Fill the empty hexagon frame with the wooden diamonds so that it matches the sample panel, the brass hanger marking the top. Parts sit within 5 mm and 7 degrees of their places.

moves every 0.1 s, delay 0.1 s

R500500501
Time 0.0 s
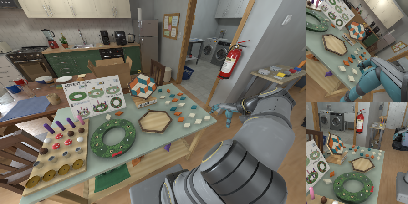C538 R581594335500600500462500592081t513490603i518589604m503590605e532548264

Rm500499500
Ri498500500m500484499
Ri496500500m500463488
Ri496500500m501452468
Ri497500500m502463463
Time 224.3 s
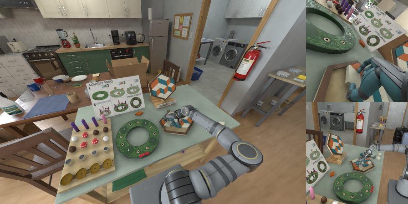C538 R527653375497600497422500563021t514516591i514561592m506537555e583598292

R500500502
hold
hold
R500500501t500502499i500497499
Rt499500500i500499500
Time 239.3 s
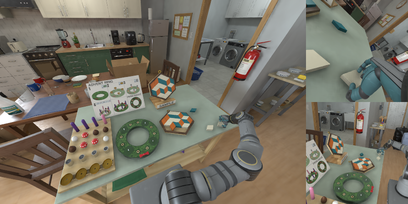C538 R631657378500600501509499600021t514516591i514562592m506537562e585607288

Rt499501499i500497498m500500499
Rt499503499i500497498m500500497
R500498501i500497499
R499488501t500503499i500495499m500500497
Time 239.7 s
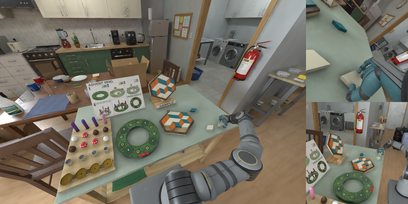C538 R631657378500600501509499600021t513515591i514561591m506537561e585607288

R497477501i501495499m500500497
R482468498
R465468495m500500497
R447477491500501500500
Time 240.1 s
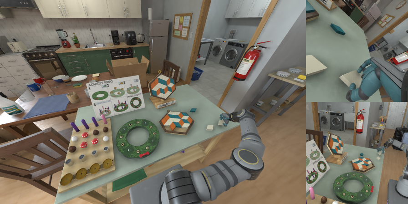C538 R630651378500600501510499600021t514515591i514561592m506537557e585603287

R435488489500501501500e497466460
R429497488e493467464
R426500488500501502500e490468472
R426500488e485465478
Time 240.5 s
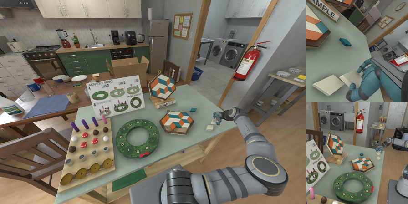C538 R614646375501600501511499599021t514515591i514561592m506537555e584592275

R426500488500501502500e482463484
R427500488e478461490
R427500488500501502500e474460495
R427500488e470460500
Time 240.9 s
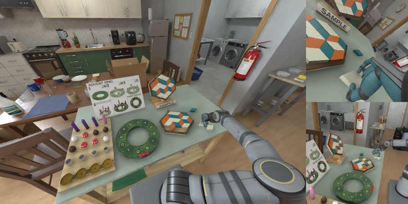C538 R587645370499600501512499599021t514515591i514561592m506537555e579579268

R427500488500501502500e465460504
R429500489e462461507
R432501489e459464509
R441501490499501501500
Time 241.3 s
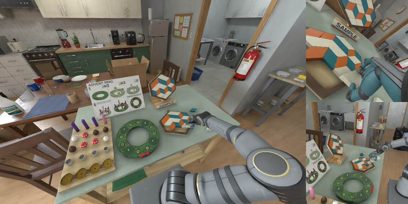C538 R562645366498600501513499599021t514515591i514561592m506537555e567565269

R451503491
R467507495
R480510497500500501500
hold
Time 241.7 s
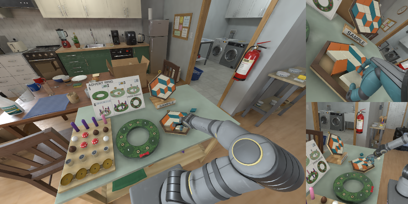C538 R545646363498600501514499599021t514515591i514561592m506537555e554555272

R497504500500500501500
hold
hold
hold
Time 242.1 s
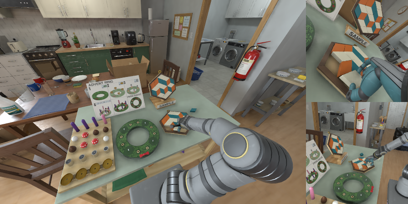C538 R542648363497600501514499599021t514515591i514561592m506537555e550554274

hold
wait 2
R500505501500501500500
R500509501500502500500
R499510503
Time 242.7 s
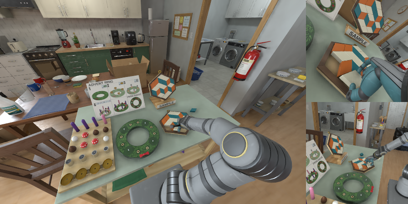C538 R542649363497600501515500599021t514515591i514561592m506537555e550554275

R500507505
R500504506
hold
R500502502
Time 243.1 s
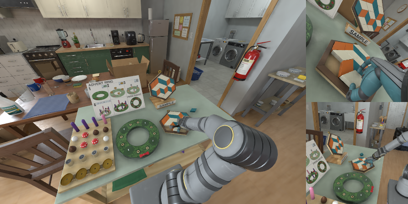C538 R542652364497600501516500599021t514515591i514561592m506537555e547552279

R500503501
R500505501
R500505501
hold
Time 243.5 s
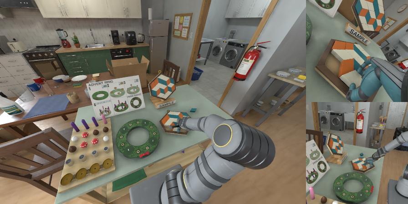C538 R542653364497600501516499599021t514515591i514561592m506537555e547553280

hold
hold
R500500500
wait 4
Rt500501499i500497499m500500499
Rt500501500i500499500m500500499
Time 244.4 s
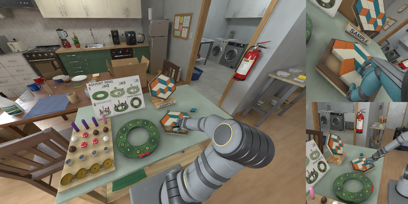C538 R543653364497600501516499599021t514515591i514561592m506537555e547553281

Rt500499500i500501500m500500501
Rt500498500i500502500m500500501
Rt499497500i500503500
R501497501t499496500i500504500
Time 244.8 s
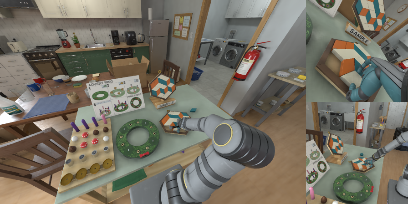C538 R543653364497600501516499599022t514515591i514562592m506537555e547553281

R503490501i500504500
R510482502t500499500i499504500m500500501
R527482503500498500500i499502500m500500504
R547488504500496499500m500500505
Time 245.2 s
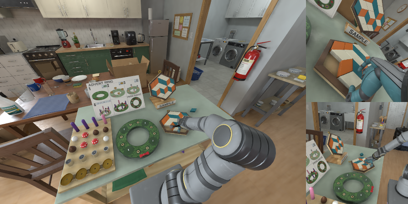C538 R544651364497600501516499599028t513511591i514566592m506537556e547552279

R562494505500495499500m500500505
R568498506500495499500
R569500506500495499500
R570500506499495498500e544550485
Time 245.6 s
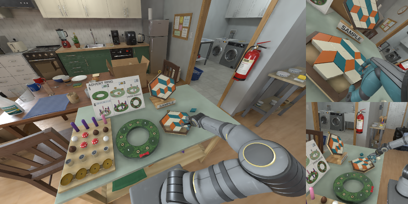C538 R561647366497600501511499599028t513512591i513567592m506537561e566563270

R570500506499494498500
R569500506499494498500m500500501
R567501505500495498500
R562502505500495498500
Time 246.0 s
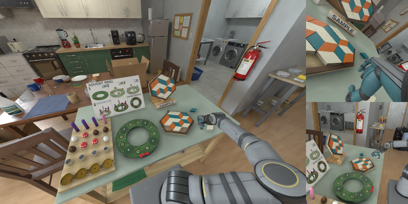C538 R584647368498600500505500600028t513512591i513567592m506537562e579580266

R551507504500496498500
R538513504500497499500
R522517503
R511517502e505515503
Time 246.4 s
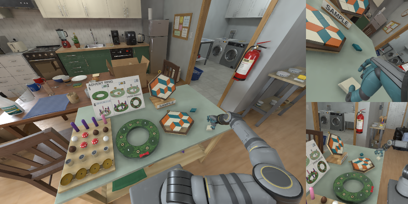C538 R603649369499600500500500600028t513512591i513567592m506537562e584591269

R503512501
hold
hold
hold
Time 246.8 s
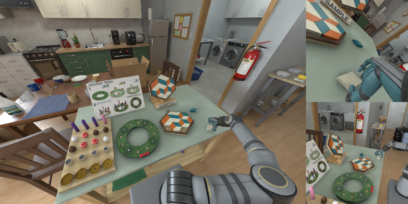C538 R606654369499600500500500600028t513512591i513567592m506537563e586595270

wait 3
R499503500500499499500
R498507499
R498509499
R499508499500499500500
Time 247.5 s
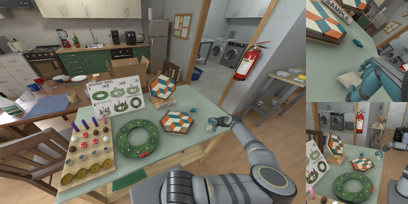C538 R606655369500600500499500600028t513512591i513567592m506537563e586595269

R499505500
hold
hold
hold
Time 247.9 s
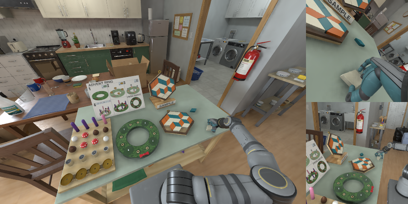C538 R606657369500600500498500600028t513512591i513567592m506537563e586596269

R500500501t500503500i500497500
Rt501506500i501495500
Ri501495500
Ri501495500
Ri500495500
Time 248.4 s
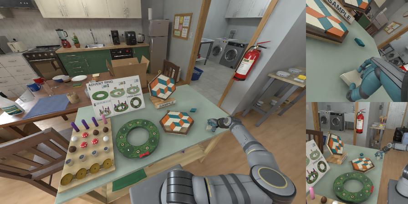C538 R606657369500600500498500600021t514516591i514562592m506537563e586596269

Rt499498499i500498499
Rt499501499i500496498m500500498
Rm500500497
R499498500t501505499i501496499
R499488500m500500497
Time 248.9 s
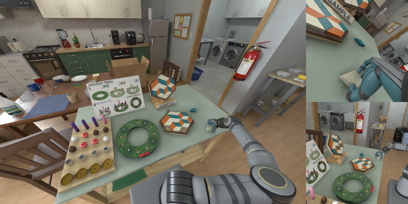C538 R606657369500600500498500600021t513515591i514561591m506537562e586596269

R496477500m500500497
R483469498500502500500
R465468496500503501500m500500497
R447477493500505501500e484464485
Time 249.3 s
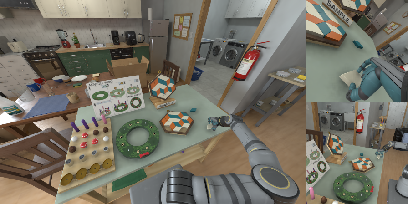C538 R604652369500600500499500600021t514516591i514561592m506537557e585593268

R435487492500505501500
R430496490500506501500t499503499m500500498
R428499490500506502500
R429501490500506502500e465454502
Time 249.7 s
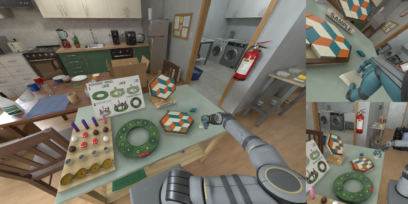C538 R588646367500600500504500600021t514516591i514562592m506537555e578579264

R432501490500506502500
R441502491500505502500
R451502493500504502500
R467507495
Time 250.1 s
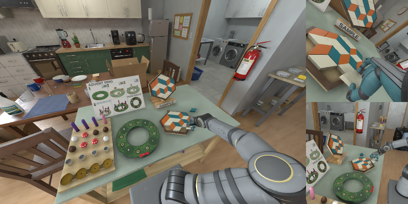C538 R562645362498600501512499599021t514516591i514562592m506537554e565563266

R480510498
R491509499500501501500
hold
hold
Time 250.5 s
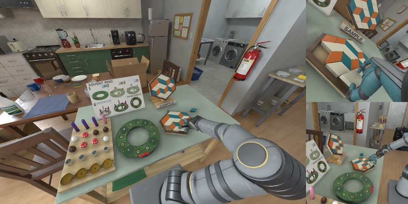C538 R554648361497600501514499599021t514516591i514562592m506537554e556557270

hold
hold
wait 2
R501504501500501500500
R501508501
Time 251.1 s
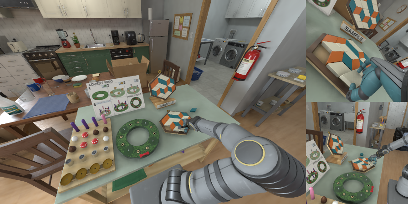C538 R553649361497600501514499599021t513516591i514562592m506537554e556556270

R501509503
R501506505500501500500
R501503506
R500502504
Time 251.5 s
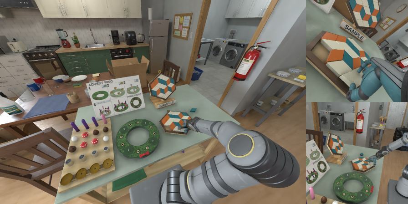C538 R554651362497600501516499599021t513516591i514562592m506537554e554555274

R500503502
R500504501
R500505501t501503499
R500504501
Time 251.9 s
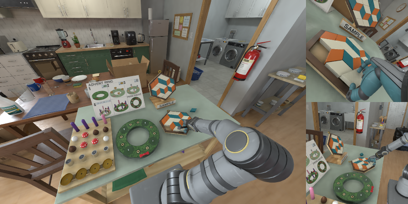C538 R554652362497600501516499599021t513516591i514562592m506537554e553555276

hold
hold
hold
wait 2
Rt500502499i500498499
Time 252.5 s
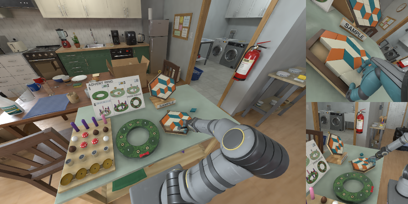C538 R554653363497600501516499599021t514516591i514561592m506537554e552555277

Rt499500500i500499500
Rt500499500i500501500
Rt500498500i500502500
Rt500497500i500503500
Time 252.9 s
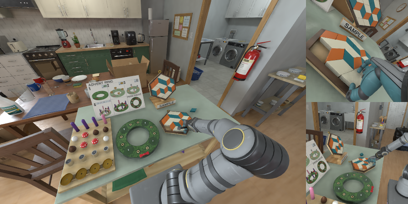C538 R554653363497600501516499599021t514515591i514562592m506537554e552555277

R500498501t499497500i499505500m500500504
R502490504m500500505
R506482510m500500505
R516482525500499499500m500500505
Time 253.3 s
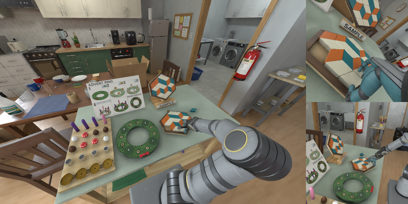C538 R554652363497600501516499599026t514512591i513566592m506537557e553555276

R526488542
R534496555500498499500e543538529
R537500560e540544536
R539501560499499499500e532546540
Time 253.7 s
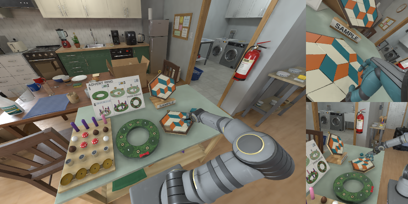C538 R563647377497600501514499599027t513512591i513567592m506537562e565563279

R539501560499499498500e522546543
R538500561500499498500e514546546
R538500561501498498500
R537500559
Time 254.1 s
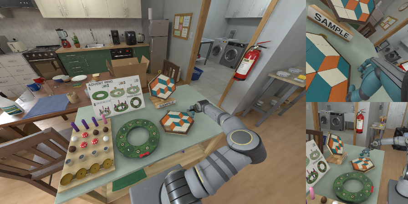C538 R576648397498600500513501599027t513512591i513567592m506537562e574579292

R536501555500499498500
R529507546
R522513535500499498500
R513518521
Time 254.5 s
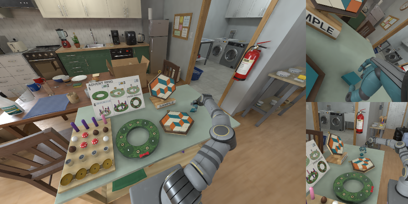C538 R587649414499600499511501599027t513512591i513567592m506537562e572595310

R507517511
R503511504
hold
hold
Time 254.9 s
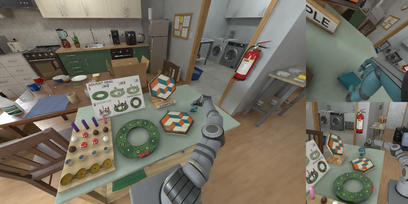C538 R589654418500600499510501599027t513512591i513567592m506537562e567603317

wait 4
R499503499
R498506498500501500500
R499508498
R499507499
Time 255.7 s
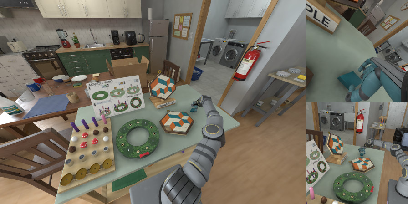C538 R589655418500600500511500599027t513512591i513567592m506537562e568603316

hold
hold
R500501500
hold
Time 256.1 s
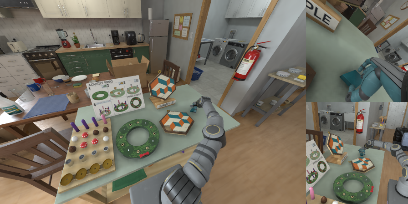C538 R589657417500600500511500599027t513512591i513567592m506537562e568603316

hold
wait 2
Rt501505500i501495500
hold
Ri500495500
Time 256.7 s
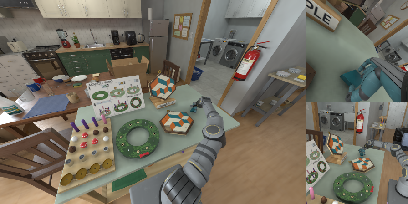C538 R589657417500600500511500599026t513513591i513566592m506537562e568603316

Ri500495500
Rt499498499i500499499
Rt499500499i500497498m500500499
R499493500t499502499m500500497
R499482500i501496499
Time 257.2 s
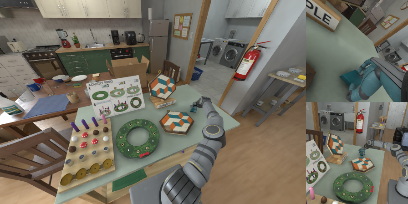C538 R589657417500600500511500599022t513515590i514561591m506537562e568603316

R493471495501503500500t500503499m500500497
R482465486501509500500t501503499i501495499m500500497e508463477
R468471474501515500500e507447467
R457482465501520500500t500503499m500500497e497438465
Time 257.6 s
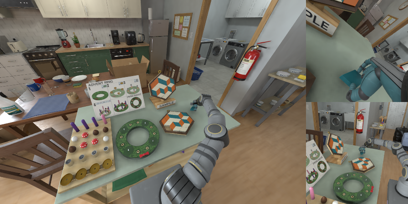C538 R587650416500600500515500599021t513516591i514562591m506537558e569597313

R450493459500523501500e483435470
R448500456500525501500e471439477
R447502455500525502500
R448502456500525501500
